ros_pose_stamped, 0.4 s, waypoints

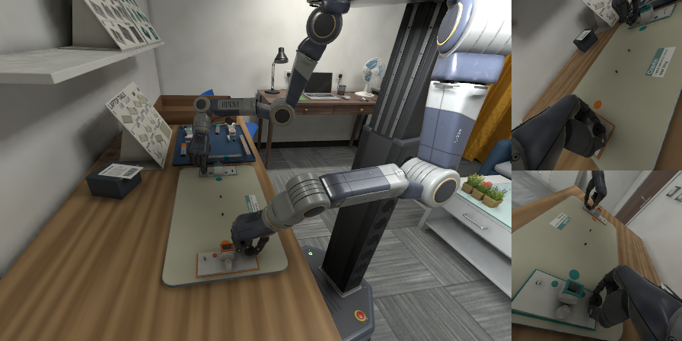R 458 -313 834, 0 0 -100, 45 89 0, 9, tips 14 30 124, 16 64 124, 7 45 63, -10 43 56, -22 42 51. L 452 109 836, -1 0 -100, -72 70 1, 9, tips 16 -30 124, 15 -64 125, 7 -45 63, -10 -43 56, -22 -42 51. Base. Camera 630 470 1298, -39 -77 -51, -91 42 5
right_pose: {position: {x: 0.4575, y: -0.3130, z: 0.8335}, orientation: {x: -0.229, y: -0.973, z: 0.002, w: 0.002}}
right_gripper: {position: 0.0092}
right_thumb: {thumb_x: 0.0141, thumb_y: 0.0302, thumb_z: 0.1238}
right_index: {index_x: 0.0161, index_y: 0.0639, index_z: 0.1245}
right_middle: {middle_x: 0.0068, middle_y: 0.0450, middle_z: 0.0630}
right_ring: {ring_x: -0.0103, ring_y: 0.0430, ring_z: 0.0562}
right_little: {little_x: -0.0219, little_y: 0.0417, little_z: 0.0509}
left_pose: {position: {x: 0.4520, y: 0.1094, z: 0.8355}, orientation: {x: 0.389, y: -0.921, z: -0.002, w: 0.002}}
left_gripper: {position: 0.0091}
left_thumb: {thumb_x: 0.0162, thumb_y: -0.0302, thumb_z: 0.1238}
left_index: {index_x: 0.0153, index_y: -0.0638, index_z: 0.1252}
left_middle: {middle_x: 0.0069, middle_y: -0.0448, middle_z: 0.0630}
left_ring: {ring_x: -0.0101, ring_y: -0.0426, ring_z: 0.0558}
left_little: {little_x: -0.0219, little_y: -0.0418, little_z: 0.0511}
base: {forward: 0.0000, left: 0.0000, turn_left: 0.000}

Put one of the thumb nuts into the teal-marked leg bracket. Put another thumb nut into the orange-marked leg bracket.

right_pose: {position: {x: 0.4586, y: -0.3124, z: 0.8319}, orientation: {x: -0.626, y: -0.780, z: 0.002, w: 0.004}}
right_gripper: {position: 0.0000}
right_thumb: {thumb_x: 0.0163, thumb_y: 0.0456, thumb_z: 0.1192}
right_index: {index_x: 0.0178, index_y: 0.0500, index_z: 0.1201}
right_middle: {middle_x: 0.0069, middle_y: 0.0451, middle_z: 0.0630}
right_ring: {ring_x: -0.0106, ring_y: 0.0424, ring_z: 0.0559}
right_little: {little_x: -0.0215, little_y: 0.0417, little_z: 0.0508}
left_pose: {position: {x: 0.4529, y: 0.1122, z: 0.8338}, orientation: {x: -0.048, y: -0.999, z: 0.001, w: 0.002}}
left_gripper: {position: 0.0000}
left_thumb: {thumb_x: 0.0151, thumb_y: -0.0433, thumb_z: 0.1198}
left_index: {index_x: 0.0175, index_y: -0.0488, index_z: 0.1202}
left_middle: {middle_x: 0.0068, middle_y: -0.0449, middle_z: 0.0630}
left_ring: {ring_x: -0.0105, ring_y: -0.0421, ring_z: 0.0563}
left_little: {little_x: -0.0213, little_y: -0.0413, little_z: 0.0514}
base: {forward: 0.0000, left: -0.0001, turn_left: 0.000}
